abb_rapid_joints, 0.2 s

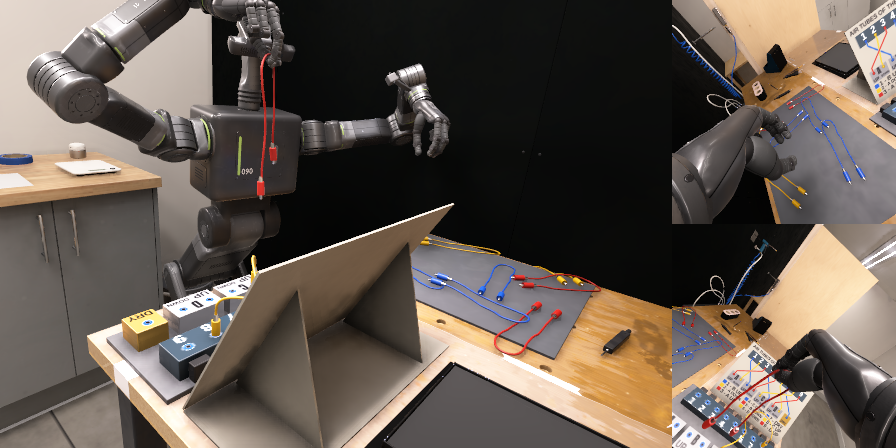R joints 125 51 -56 110 87 -89 42, 410 -172 1335, 42 16 -89, 83 34 45, 0, tips 16 42 125, 24 47 125, 7 47 125, -10 43 56, -22 42 51. L joints 112 72 -70 116 87 -85 48, 440 291 1156, 9 -17 -98, -100 0 -9, 27, tips 15 -26 124, 23 -68 125, 6 -68 126, -10 -40 66, -21 -39 59. Torso joints 257. Base. Camera 1097 -607 1292, -70 64 -32, 65 75 8
T_ROB_R: MoveAbsJ [124.5,51.5,-56.0,110.0,86.5,-88.7,41.7], vmax, fine, tool0;
T_ROB_R: g_MoveTo 0.0;
T_ROB_R: Set_thumb [15.8,41.9,124.5];
T_ROB_R: Set_index [24.1,47.0,124.7];
T_ROB_R: Set_middle [7.1,46.6,125.3];
T_ROB_R: Set_ring [-10.1,43.3,55.7];
T_ROB_R: Set_little [-21.8,41.8,51.0];
T_ROB_L: MoveAbsJ [111.8,71.8,-69.8,115.6,87.5,-84.8,48.2], vmax, fine, tool0;
T_ROB_L: g_MoveTo 27.4;
T_ROB_L: Set_thumb [15.3,-25.7,124.2];
T_ROB_L: Set_index [23.4,-67.9,125.2];
T_ROB_L: Set_middle [6.1,-68.3,125.6];
T_ROB_L: Set_ring [-9.7,-40.0,65.8];
T_ROB_L: Set_little [-21.3,-39.1,59.3];
Set_torso [256.8];
Set_base [0.0,0.0,0.0];

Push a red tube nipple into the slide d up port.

T_ROB_R: Set_thumb [16.3,55.1,119.6];
T_ROB_R: Set_index [21.7,41.0,122.3];
T_ROB_R: Set_middle [5.7,40.5,121.8];
T_ROB_R: Set_ring [-10.0,42.9,55.6];
T_ROB_R: Set_little [-21.2,41.0,51.3];
T_ROB_L: g_MoveTo 27.5;
T_ROB_L: Set_thumb [15.4,-25.6,124.2];
T_ROB_L: Set_middle [6.1,-68.4,125.5];
T_ROB_L: Set_ring [-9.8,-40.0,65.4];
T_ROB_L: Set_little [-21.0,-39.3,59.0];
Set_base [0.0,0.0,1.0];
